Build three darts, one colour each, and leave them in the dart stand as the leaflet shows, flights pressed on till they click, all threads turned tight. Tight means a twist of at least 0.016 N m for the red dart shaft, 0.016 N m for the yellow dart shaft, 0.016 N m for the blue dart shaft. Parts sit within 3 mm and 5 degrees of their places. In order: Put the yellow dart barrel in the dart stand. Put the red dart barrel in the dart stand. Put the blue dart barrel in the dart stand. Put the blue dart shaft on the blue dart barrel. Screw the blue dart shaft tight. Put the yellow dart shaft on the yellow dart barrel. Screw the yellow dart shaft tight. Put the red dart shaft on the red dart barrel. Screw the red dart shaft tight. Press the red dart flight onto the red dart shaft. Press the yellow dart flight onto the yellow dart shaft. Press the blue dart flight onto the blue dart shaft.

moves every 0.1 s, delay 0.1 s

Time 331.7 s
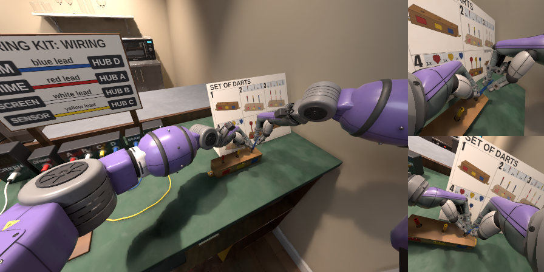C538 R549578348483599499487499599000t513535625i518550625m506545563r490543556e618526274 L545586348580558485482500402000t512456624i517449625m506456567r490459560e449551279 E476538

R501500499496522499500
R501501500496523500500
R501501500496523500500t504514495i501492496
R501500500496522499500
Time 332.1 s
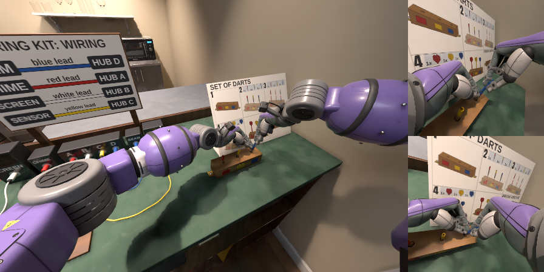C538 R549578348483599499521505598000t513535625i518550625m506545563r490543556e616529280 L545586348580558485482500402000t512456624i517449625m506456567r490459560e449551279 E476538

R500500499496521499500
R501501500496521499500
R502501500496521499500
R501501500496521500500
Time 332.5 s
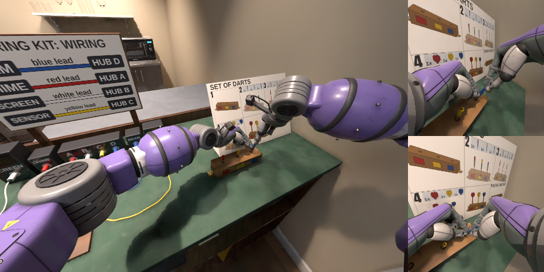C538 R549578348483599499551509586000t514535625i518550625m506545563r490543556e611534287 L545586348580558485482500402000t512456624i517449625m506456567r490459560e449551279 E476538

R501500499496519500500t503513497i500494497
R502500500497516499500t503509498i500497499
R502501500498512499500t503511497i500496498m500499501r500500501
R501501500498511500500t503512496i501495497
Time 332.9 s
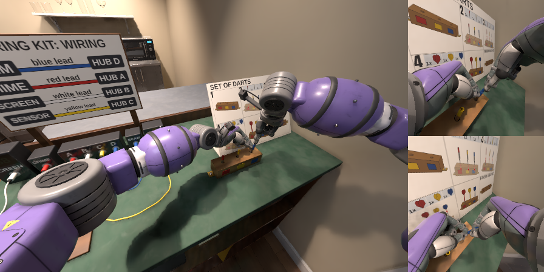C538 R550578348484599499572513569000t514534625i517550625m506545563r490543556e606538294 L545586348580558485482500402000t512456624i517449625m506456567r490459560e449551279 E476538

R501501500498511500500t502513496
R501501500498511499500i501494497
R501500500498511499500m500501499r500500499
R501501500498511500500
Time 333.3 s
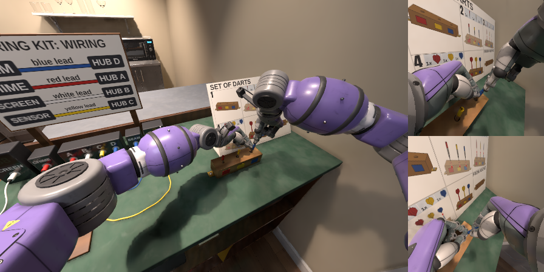C538 R550578348484599499582514556000t514534625i517550625m506544564r490543557e602540297 L545586348580558485482500402000t512456624i517449625m506456567r490459560e449551279 E476538

R502501500498512500500i501494497
R501500499498512500500i501494497
R501500500498512500500t502514496i501494497
R501501500497512500500i501494497
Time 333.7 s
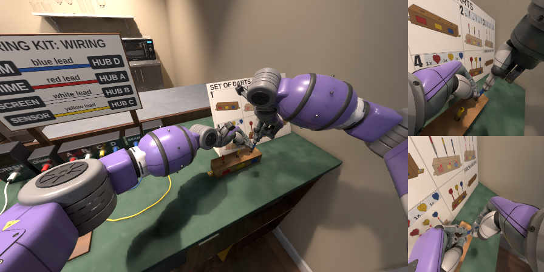C538 R550578347483599499590516540000t514534625i517550625m506545563r490543556e599539300 L545586348580558485482500402000t512457624i517449625m506456567r490459560e449551279 E476538

R501500500497513500500i501494497
R501500499498513500500i501494497
R501500499498514499500i501493497
R501500500497514499500t502515496i501493497
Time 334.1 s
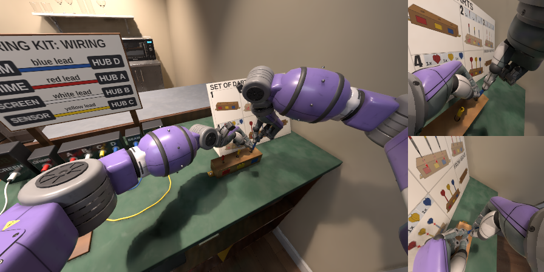C538 R550578347483599499596517522000t514534625i517550625m506545563r490543556e597533303 L545586348580558485482500402000t512457624i517449625m506456567r490459560e449551279 E476538

R501500500497514500500
R501501500498513500500
R502501499498513500500
R502500500498512500500
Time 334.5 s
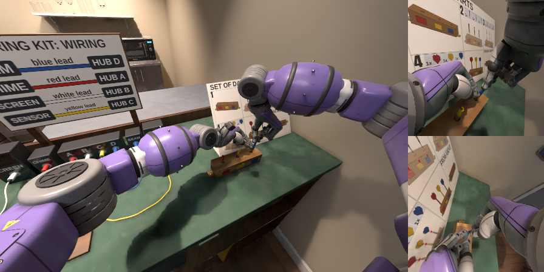C538 R550578347484599499599516501000t513534625i517549625m506545563r490543556e594529305 L545586348580558485482500402000t512456624i517449625m506456567r490459560e449551279 E476538

R501500500
hold
Rt504516495i501494497
hold
hold
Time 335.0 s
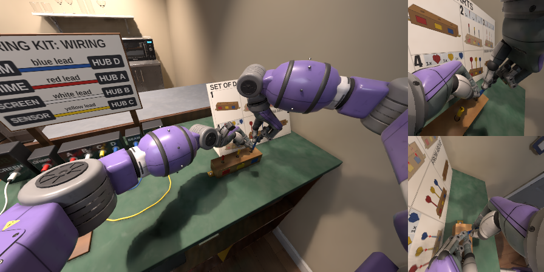C538 R550578347483599499598516493000t513534625i517549625m506545563r490543556e593527306 L545586348580558485482500402000t512456624i517449625m506456567r490459560e449551279 E476538

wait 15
Rt505516495i501495497
hold
hold
hold
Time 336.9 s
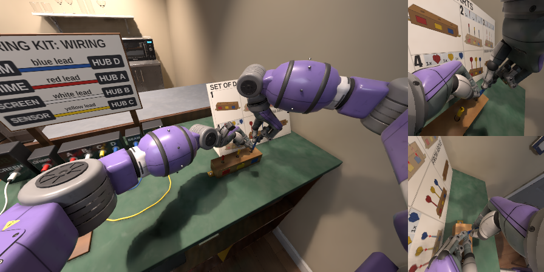C538 R550578347483599499598516493000t513534625i517549625m506545563r490543556e593527306 L545586348580558485482500402000t512456624i517449625m506456567r490459560e449551279 E476538

hold
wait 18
R501500500499508500500e497492502
R501500500497516500500e492488505
R501500501497520500500
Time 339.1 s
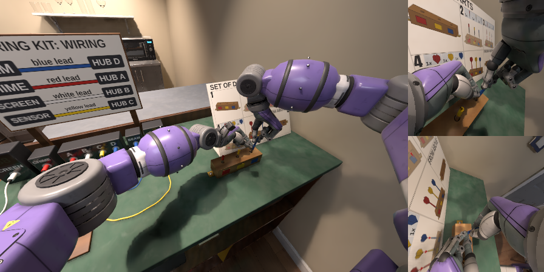C538 R550578347483599499598516485000t513534625i517549625m506545563r490543556e592526306 L545586348580558486482500402000t512456624i517449625m506456567r490459560e449551279 E476538

R501500501497520500500e492493505
R501500501497520499500
R501500501497518499500e493494504 Le502500501
R501500500498511500500
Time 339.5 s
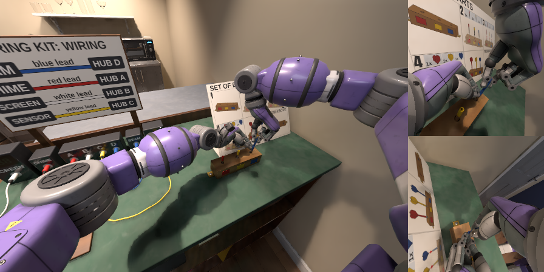C538 R550579347484599499589514457000t513534625i517549625m506545563r490543556e589523309 L545587349580558486482500402000t512456624i517449625m506456567r490459560e449552279 E476538

hold
Rt504515495i501497498r500501500
Rt504514496i500498499
Rt503514496i501494497
Rt503515496i501493497
Ri501493497
Rt504514496i501495497
Rt503510497i500498499r500499501
Rt503509498i500499499m500499502r500499502
Rm500499503r500499503
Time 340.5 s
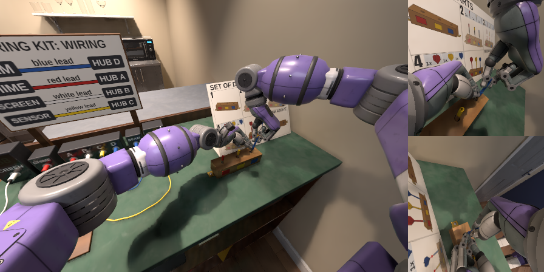C538 R550578347484599499586514451000t512533625i517549625m506545563r490543556e588522309 L545587349580558486482500402000t512456624i517449625m506456567r490459560e449551279 E476538

Rm500499503
Rr500499502
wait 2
Rt502505499i500499500
Rt500499500i500501500r500501499
Re499496500 Le502501501
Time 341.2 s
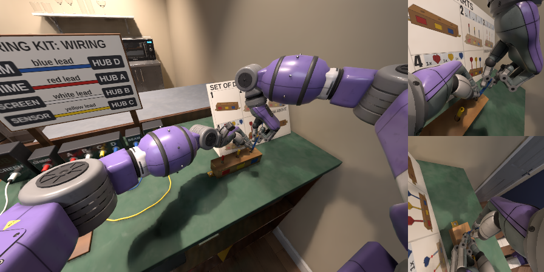C538 R550578347484599499586514451000t512533625i517550625m506544566r490542559e588522309 L545587349580558486482500402000t512456624i517449625m506456567r490459560e449551279 E476538

Rt500498500i500501501
Rt500498500i499503501
Rt500498500i499504501
Rt501495499i498511500m500500503r500499503
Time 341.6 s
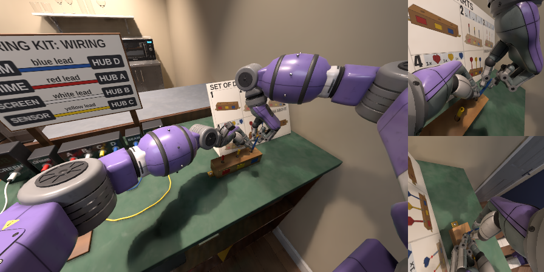C538 R550578347484599499586514451002t512531625i517551625m506544566r490542559e588521309 L545586348580558486482500402000t512456624i517449625m506456567r490459560e449551279 E476538

Rt503498499i499510500m500499505r500499505
Rt502501499i499507499m500500506r500499505
Rt502504500m500500502r500499504
R501500500500498499500t501504500m500500502
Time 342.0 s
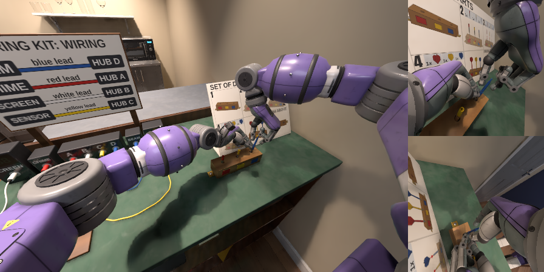C538 R550578347484599499586514451009t514528625i515561626m506543571r490541563e588521309 L545586348580558486482500402000t512456624i517449625m506456567r490459560e449551279 E476538

R500500501500494498500m500500502r500499502e496493501
R499500501501489497500e494486501
R499500501501485495500e494483500
R499500500502482494500
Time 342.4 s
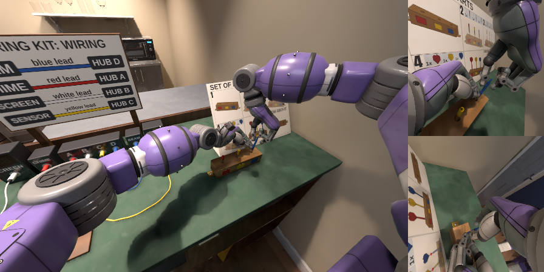C538 R550578347486599498590512459006t515532625i515561625m506544574r490540566e587518309 L545586348580558486482500402000t512456624i517449625m506456567r490459560e449551279 E476538

R499500500502482495500
R499500500502481496500e501495498
R500500500502481498500
R500500500502480499500
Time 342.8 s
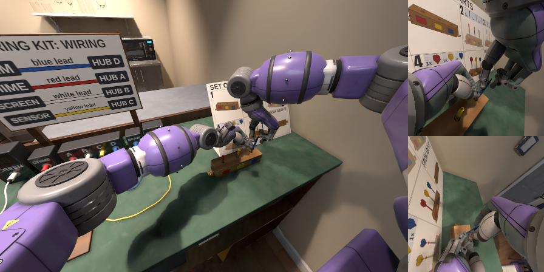C538 R550578347494600498599505485006t515532625i515561625m506544574r490540566e585514309 L545586348580558486482500402000t512456624i517449625m506456567r490459560e449551279 E476538

R501500500502480500500
R501500500503480500500
R501500500503481500500
R500501500502481500500
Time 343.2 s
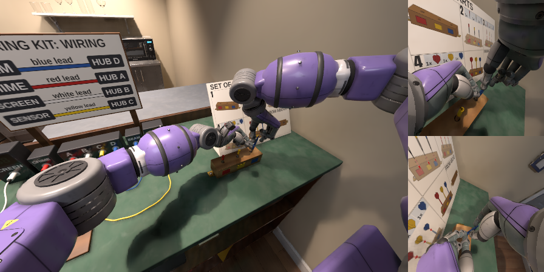C538 R550577347496600501599504515006t515532625i515561625m506544574r490540566e590514306 L545586348580558486482500402000t512456624i517449625m506456567r490459560e449551279 E476538

R501501501502481500500
R501501501502480501500
R501500500503481501500
R501500500503480501500
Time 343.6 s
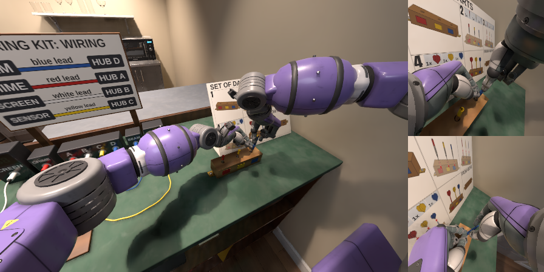C538 R550577347495600502591503542006t515532625i515561625m506544574r490540566e595516303 L545586348580558486482500402000t512456624i517449625m506456567r490459560e449551279 E476538

R501500500502480500500
R501501500502480500500
R501501500503481501500
R501500500503480501500
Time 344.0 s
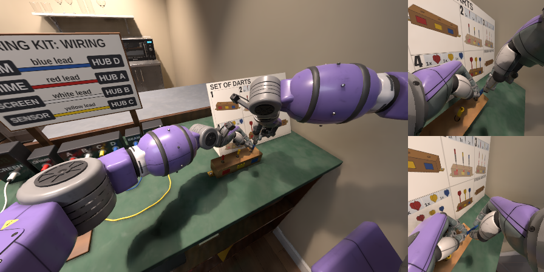C538 R549577347494600504574501567006t515532625i515561625m506544574r490540566e602520297 L545586348580558486482500402000t512456624i517449625m506456567r490459560e449551279 E476538

R501500500502480500500
R501500501502480500500
R501500501503480501500
R501500500503481501500
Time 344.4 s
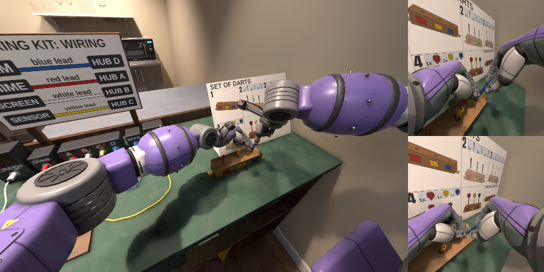C538 R550577347493600506552499586006t515532625i515561625m506544574r490540566e609525290 L545586348580558486482500402000t512456624i517449625m506456567r490459560e449551279 E476538

R501501500503481501500
R501501500502480501500
R501501500502480501500
R501500500503480500500
